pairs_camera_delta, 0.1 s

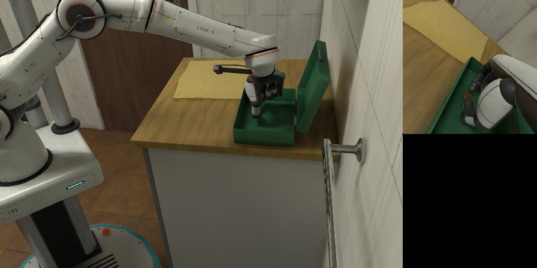R 175 -68 1117, 9 81 57, 21 -58 79, 6, tips 24 46 155, 25 84 157, 9 63 92, -15 59 82, -31 59 74. Camera 620, -9 -81 -57

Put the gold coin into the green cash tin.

position x=+1 y=+6 z=+4 rotation rx=+0.0 ry=+0.3 rz=-0.4 grip=-6 thumb thumb_x=+1 thumb_y=+3 thumb_z=-2 index index_x=+1 index_y=-4 index_z=-2 middle middle_x=+0 middle_y=+0 middle_z=+0 ring ring_x=+0 ring_y=+0 ring_z=+0 little little_x=+1 little_y=+0 little_z=+0
